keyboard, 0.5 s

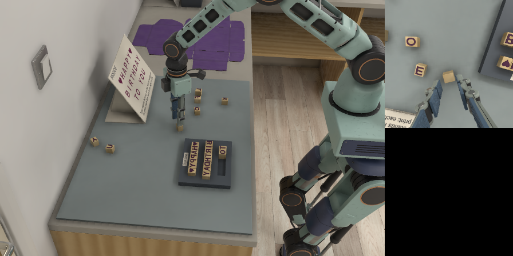R -43 926 1129, 0 100 0, 43 0 -90, 32. Base. Camera 1793, 1 65 76, 100 -1 0

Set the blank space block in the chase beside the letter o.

> f12
